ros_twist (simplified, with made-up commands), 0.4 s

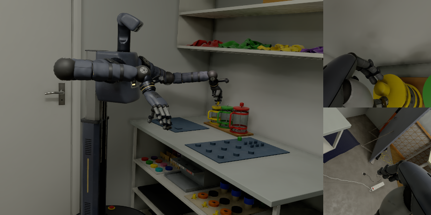R 399 -440 240, 0 0 -100, 87 -50 0, 96, tips 15 -12 123, 21 106 124, 4 106 125, -13 107 122, -28 104 102. L 510 693 171, 1 0 -100, -24 -97 0, 31, tips 15 -24 124, 24 -70 126, 6 -69 125, -10 -40 66, -22 -40 57. Base. Camera 771 -1750 565, -26 95 -19, 96 28 5

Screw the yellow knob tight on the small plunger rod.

right_twist: {linear: {x: 0.000, y: 0.000, z: 0.000}, angular: {x: 0.00, y: 0.00, z: 0.00}}
right_gripper: {position: 0.096}
right_thumb: {thumb_x: 0.000, thumb_y: 0.000, thumb_z: 0.000}
right_index: {index_x: 0.000, index_y: 0.000, index_z: 0.000}
right_middle: {middle_x: 0.000, middle_y: 0.000, middle_z: 0.000}
right_ring: {ring_x: 0.000, ring_y: 0.000, ring_z: 0.000}
right_little: {little_x: 0.000, little_y: 0.000, little_z: 0.000}
left_twist: {linear: {x: 0.000, y: -0.002, z: 0.000}, angular: {x: 0.01, y: 0.00, z: 1.02}}
left_gripper: {position: 0.030}
left_thumb: {thumb_x: 0.000, thumb_y: 0.000, thumb_z: 0.000}
left_index: {index_x: 0.000, index_y: 0.000, index_z: 0.000}
left_middle: {middle_x: 0.000, middle_y: 0.000, middle_z: 0.000}
left_ring: {ring_x: 0.000, ring_y: 0.000, ring_z: 0.000}
left_little: {little_x: 0.000, little_y: 0.000, little_z: 0.004}
cmd_vel: {linear: {x: 0.000, y: 0.000}, angular: {z: 0.000}}
